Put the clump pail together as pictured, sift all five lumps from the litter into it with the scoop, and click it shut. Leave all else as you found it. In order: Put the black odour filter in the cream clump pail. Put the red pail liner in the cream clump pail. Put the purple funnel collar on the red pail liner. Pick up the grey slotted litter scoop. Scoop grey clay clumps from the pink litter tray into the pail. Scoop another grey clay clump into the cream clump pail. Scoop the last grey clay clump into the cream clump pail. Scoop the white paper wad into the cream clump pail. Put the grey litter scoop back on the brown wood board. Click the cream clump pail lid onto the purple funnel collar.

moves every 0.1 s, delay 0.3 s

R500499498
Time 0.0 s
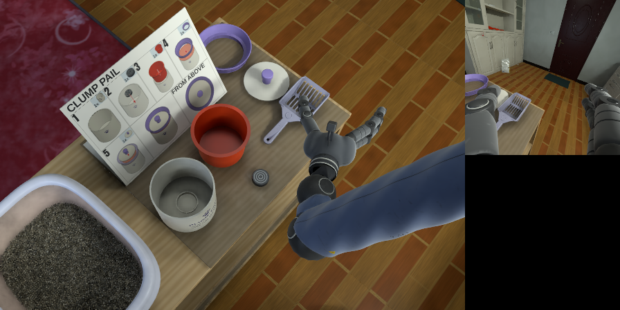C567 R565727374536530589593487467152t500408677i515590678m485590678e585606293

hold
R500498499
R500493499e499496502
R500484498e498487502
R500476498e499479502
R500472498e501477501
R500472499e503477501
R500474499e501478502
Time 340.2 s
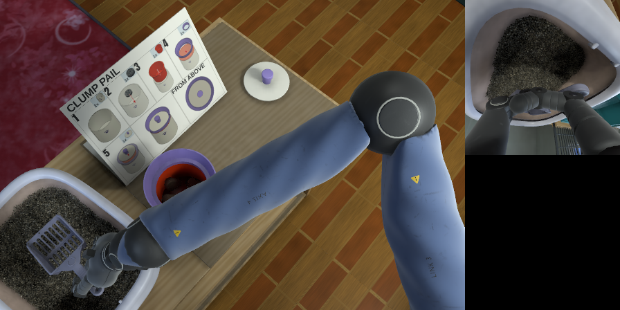C567 R414758285449586498486490402000t500498664i515473618m485532678e550637319

R495504491508500511500
R471508467512500513500e463505486
R493505501513500513500e500505503
R516499528511500512500e531507518
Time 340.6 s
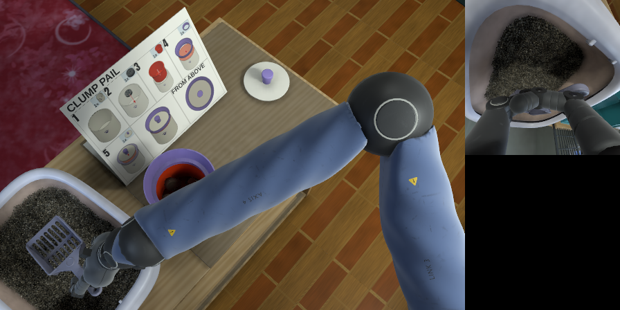C567 R416758288447585501486492401000t500498664i515473618m485532678e555636320

R502496507505500508500e505505506
R482500477500500502500
R490501482496500495500
R511500501494500492500
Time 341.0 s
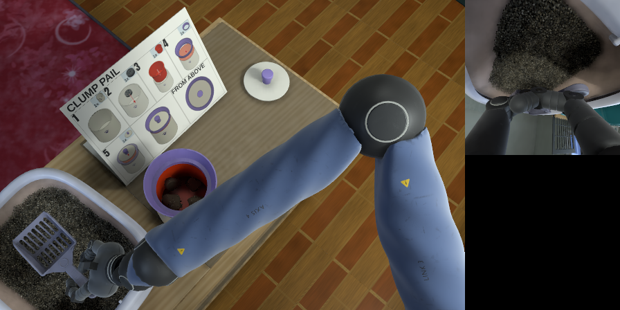C567 R412760288433573513486505401000t500498664i515474618m485532678e552638320

R515497508
hold
R500499499500500499500
hold
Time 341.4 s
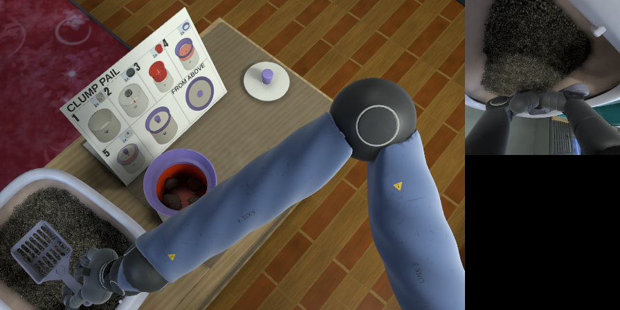C567 R413760285438578509486500401000t500498664i515474618m485532678e552638320

hold
hold
hold
hold
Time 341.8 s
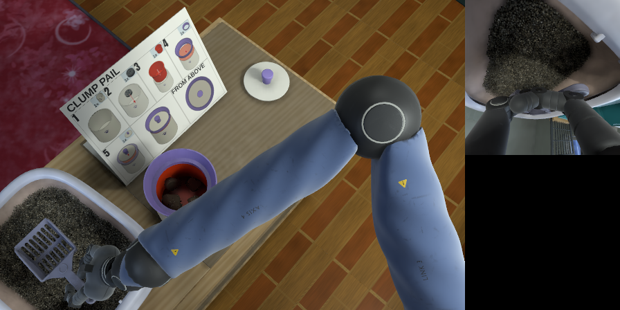C567 R412760285439579509486500401000t500498664i515474618m485532678e551638320

hold
hold
hold
hold
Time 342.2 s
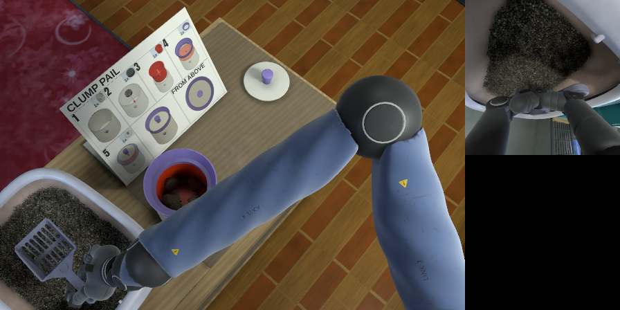C567 R413760286439579509486500401000t500498664i515474618m485532678e551638320

hold
hold
hold
hold
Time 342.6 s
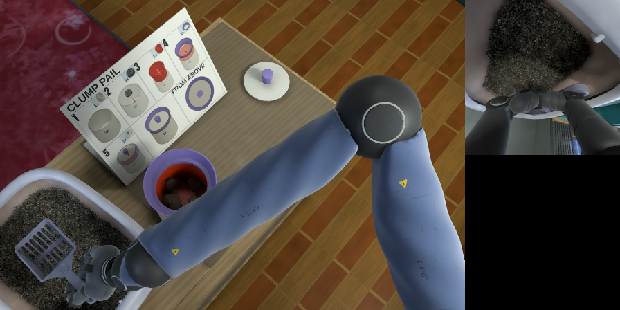C567 R413760286439579509486500401000t500498664i515474618m485532678e551638320

hold
hold
hold
hold
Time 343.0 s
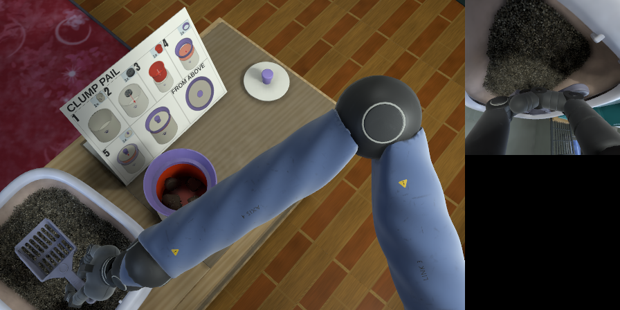C567 R413760286439579509486500401000t500498664i515474618m485532678e551638320

hold
hold
hold
hold
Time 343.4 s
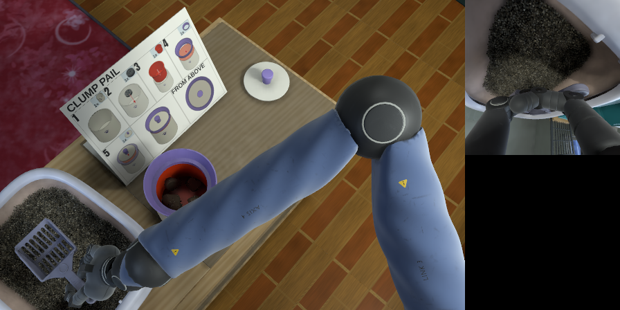C567 R413760286439579509486500401000t500498664i515474618m485532678e551638320

hold
hold
hold
hold
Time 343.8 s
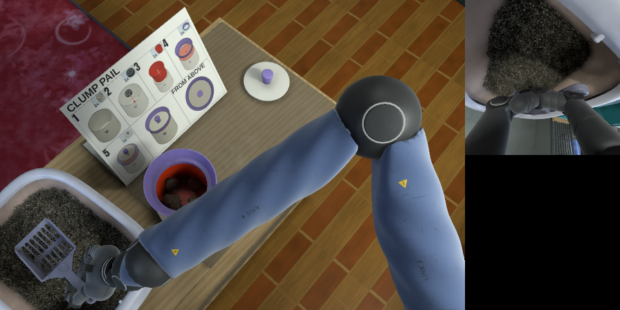C567 R413760286439579509486500401000t500498664i515474618m485532678e551638320

hold
hold
hold
hold
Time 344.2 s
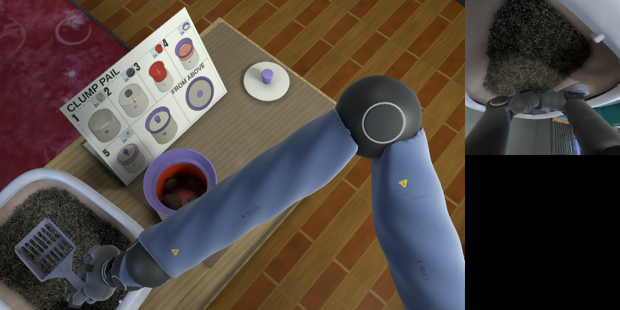C567 R413760286439579509486500401000t500498664i515474618m485532678e551638320

hold
hold
hold
hold
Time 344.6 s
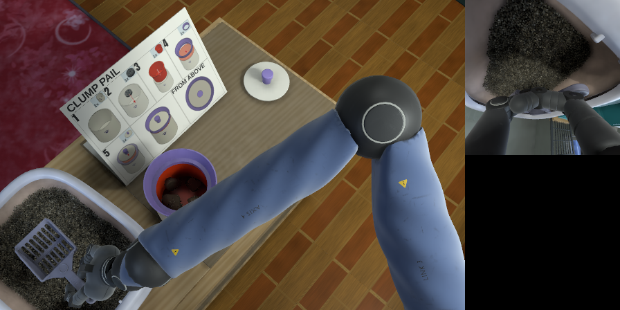C567 R413760286439579509486500401000t500498664i515474618m485532678e551638320

hold
hold
hold
hold
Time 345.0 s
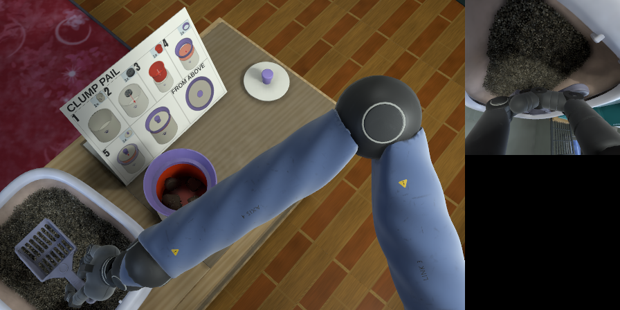C567 R413760286439579509486500401000t500498664i515474618m485532678e551638320

hold
hold
hold
hold
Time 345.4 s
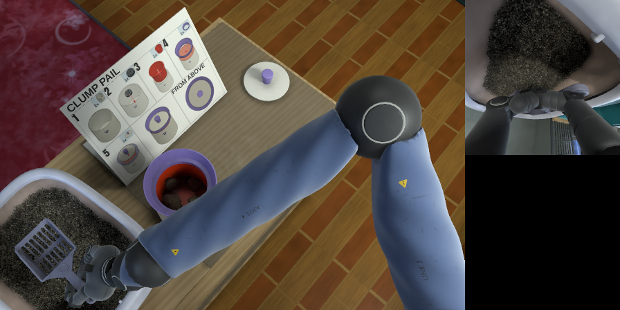C567 R413760286439579509486500401000t500498664i515474618m485532678e551638320

hold
hold
hold
hold
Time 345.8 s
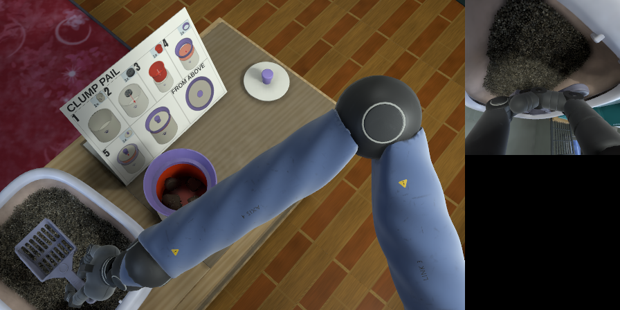C567 R413760286439579509486500401000t500498664i515474618m485532678e551638320

hold
hold
hold
hold
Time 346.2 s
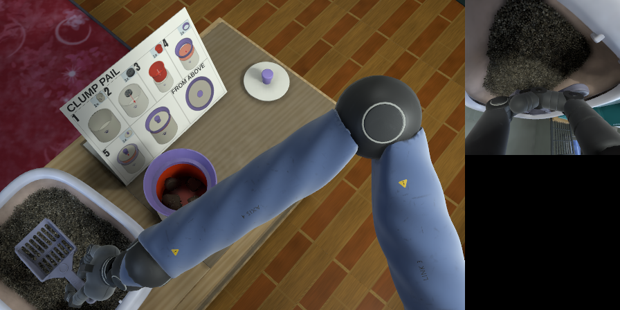C567 R413760286439579509486500401000t500498664i515474618m485532678e551638320

hold
hold
hold
hold
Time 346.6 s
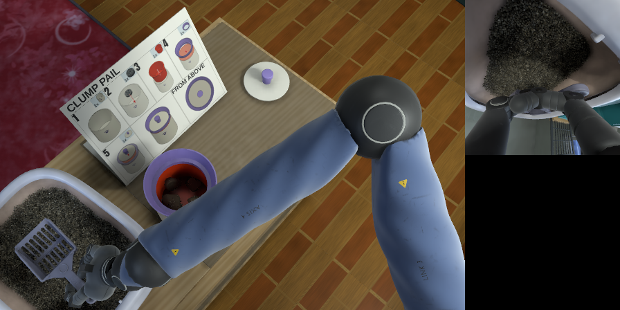C567 R413760286439579509486500401000t500498664i515474618m485532678e551638320

hold
hold
hold
hold
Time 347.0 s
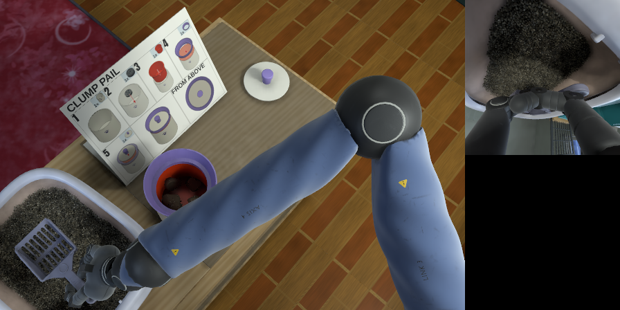C567 R413760286439579509486500401000t500498664i515474618m485532678e551638320

hold
hold
hold
hold
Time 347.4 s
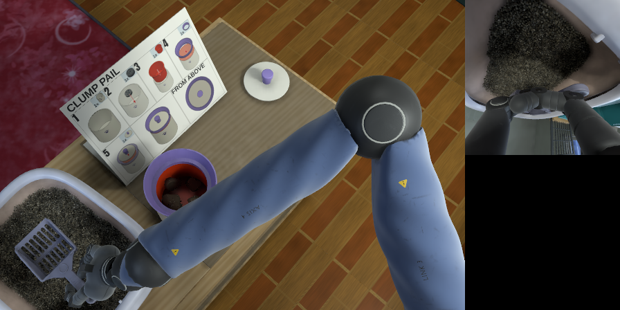C567 R413760286439579509486500401000t500498664i515474618m485532678e551638320

hold
hold
hold
hold
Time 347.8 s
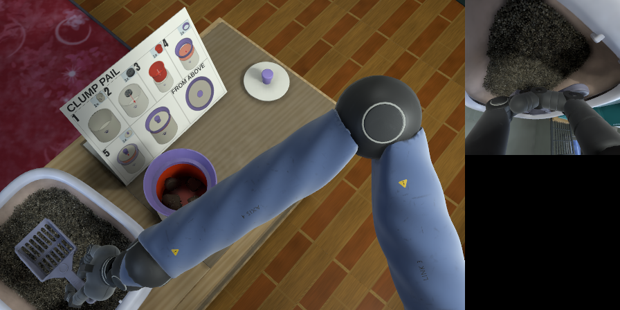C567 R413760286439579509486500401000t500498664i515474618m485532678e551638320

hold
hold
hold
hold
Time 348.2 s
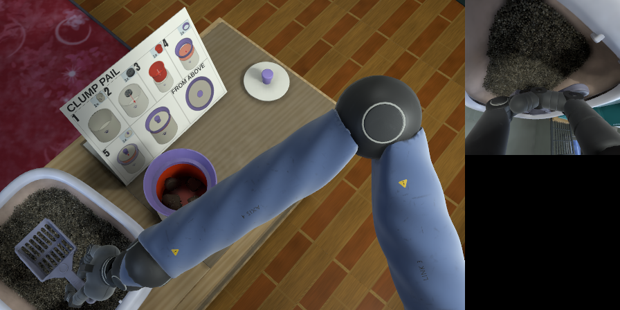C567 R413760286439579509486500401000t500498664i515474618m485532678e551638320

hold
hold
hold
hold
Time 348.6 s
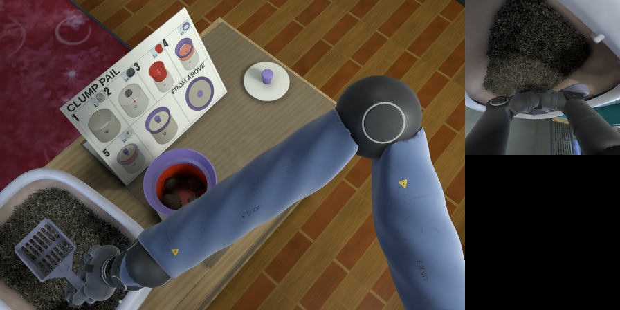C567 R413760286439579509486500401000t500498664i515474618m485532678e551638320

hold
hold
hold
hold
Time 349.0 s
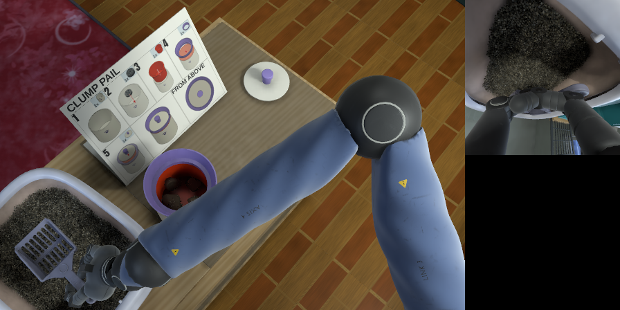C567 R413760286439579509486500401000t500498664i515474618m485532678e551638320

hold
hold
hold
hold
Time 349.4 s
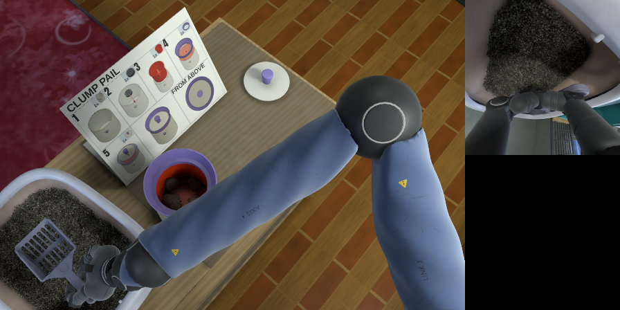C567 R413760286439579509486500401000t500498664i515474618m485532678e551638320

hold
hold
hold
hold
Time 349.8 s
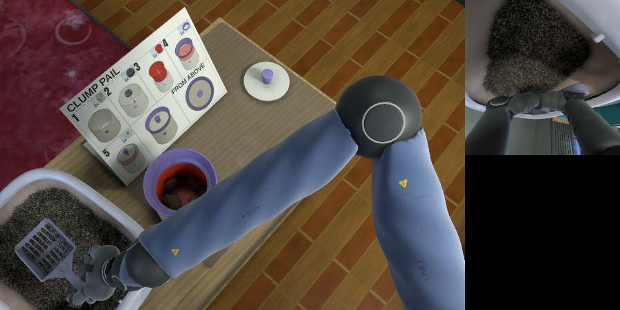C567 R413760286439579509486500401000t500498664i515474618m485532678e551638320

hold
hold
hold
hold
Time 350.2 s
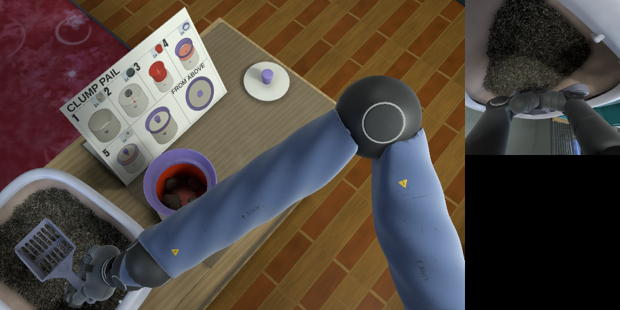C567 R413760286439579509486500401000t500498664i515474618m485532678e551638320

hold
hold
hold
hold
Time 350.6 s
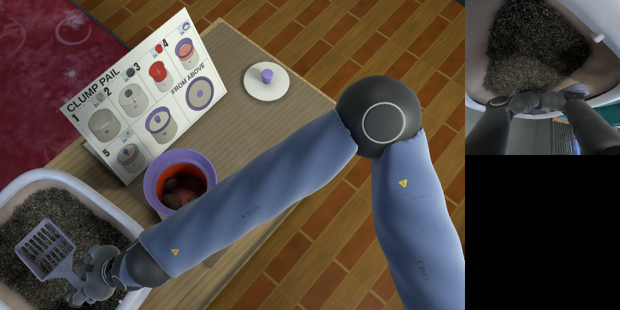C567 R413760286439579509486500401000t500498664i515474618m485532678e551638320

hold
hold
hold
hold
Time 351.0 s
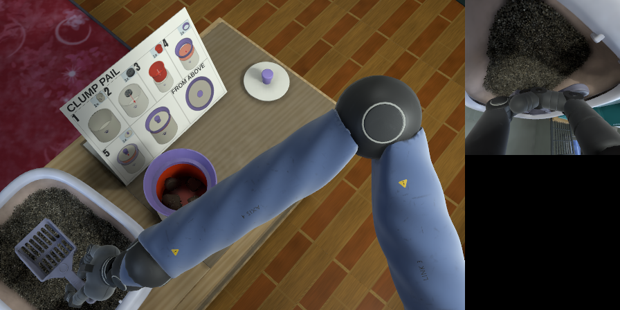C567 R413760286439579509486500401000t500498664i515474618m485532678e551638320

hold
hold
hold
hold
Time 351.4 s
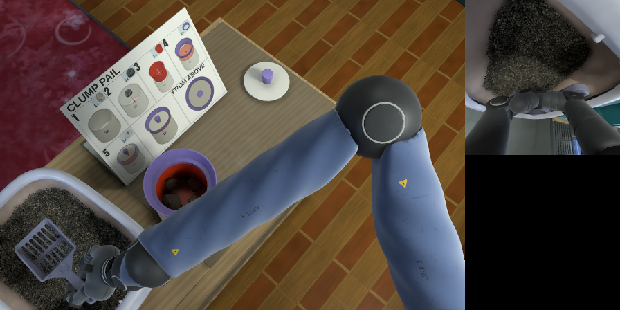C567 R413760286439579509486500401000t500498664i515474618m485532678e551638320

hold
hold
hold
hold
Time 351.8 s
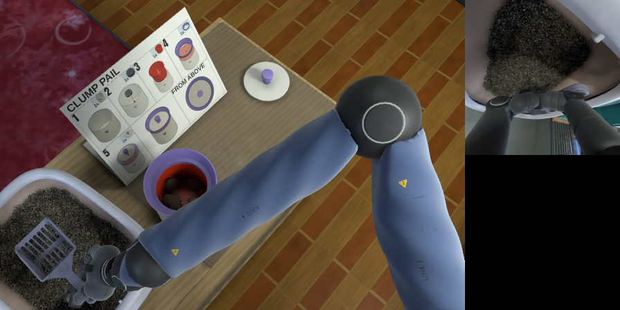C567 R413760286439579509486500401000t500498664i515474618m485532678e551638320

hold
hold
hold
hold
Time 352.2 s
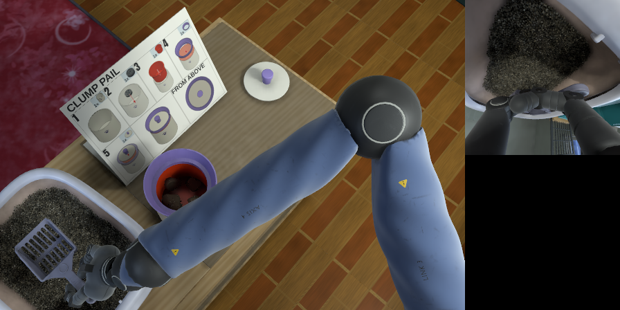C567 R413760286439579509486500401000t500498664i515474618m485532678e551638320

hold
hold
R499492495496499494500e498496496
R499485492491497487500e496491492
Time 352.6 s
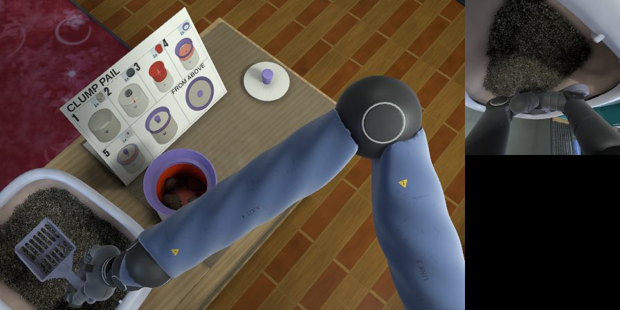C567 R413760286439579509486500401000t500498664i515474618m485532678e551638320

R499480490489496484500
R499480491490496484500
R499481491490496484500
R499481491489496484500
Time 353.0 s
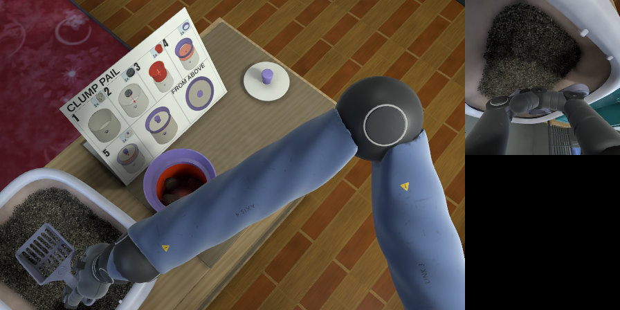C567 R413756283451587499489492401000t500498664i515474618m485532678e550635317

R499482491489496484500
R499482491489496484500e476497485
R499482490489497484500
R499481490490496484500
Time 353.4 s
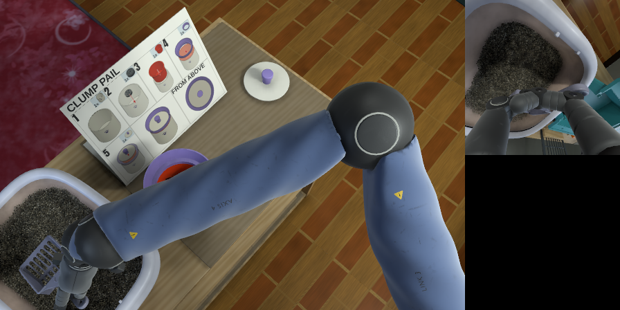C567 R413749280471594482491479403000t500498664i515474618m485532678e544633313

R499483490490496484500
R499484490489496484500
R499485490489496484500
R499486491490496484500
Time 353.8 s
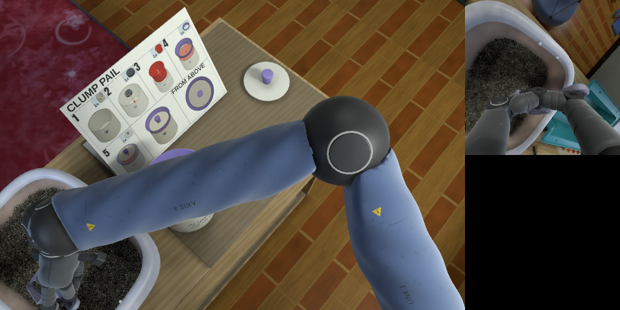C567 R413743276490594469490468406000t500498664i515474618m485532678e536632307

R498491492491497486500
R498499493493497489500
R499514496
R498526499
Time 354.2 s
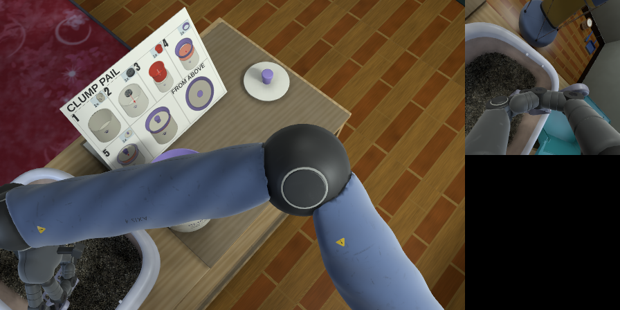C567 R413737273512588455486456411000t500498664i515474618m485532678e522631297

R499531501501500502500
R498530501503500505500
R499526501504500507500
R499524501504500507500
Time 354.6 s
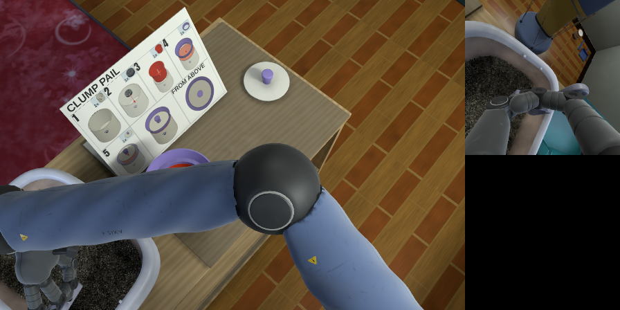C567 R412745272518585451485453413000t500498664i515474618m485532678e513637294

R499523502504501508500
R496522504505501509500e510511517
R493519507506500510500e510508514
R489516509506500512500e509508513
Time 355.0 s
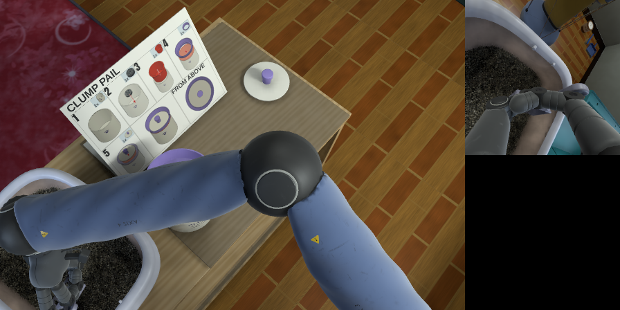C567 R411757273510589456490457410000t500498664i515474618m485532678e517643302

R486514511506501513500
R485513513507501513500i500502502
R484512513507501512500i500504504
R484511512507500512500i500505505
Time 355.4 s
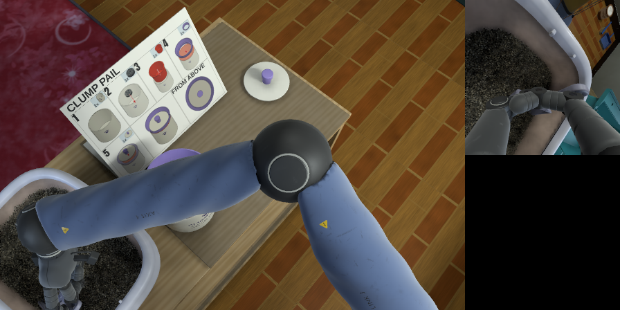C567 R408764276499592462495462408000t500498664i515473618m485532678e520645306

R486510512508500514500i500506506
R489507511509501516500
R493504508509502517500i500503505
R495501507510501519500e524501516
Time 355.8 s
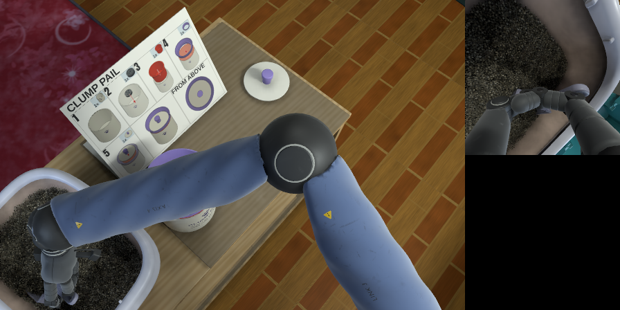C567 R401771283482594471502471404000t500498665i515476619m485533678e524649312

R497498505510501519500e525499515
R500494505510502519500
R504490505510503519500
R509486505510504518500
